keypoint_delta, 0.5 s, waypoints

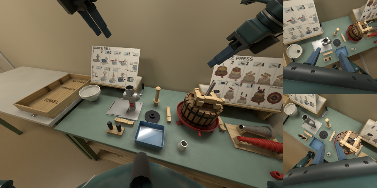R 253 118 315, -25 87 43, 87 0 49, 35. L -137 41 388, 35 87 35, 70 1 -71, 60. Base. Head 0 40. Camera 564, 0 64 77, 100 0 0

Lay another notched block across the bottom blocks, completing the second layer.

R385627529484500469466501493 L500500500 E499500
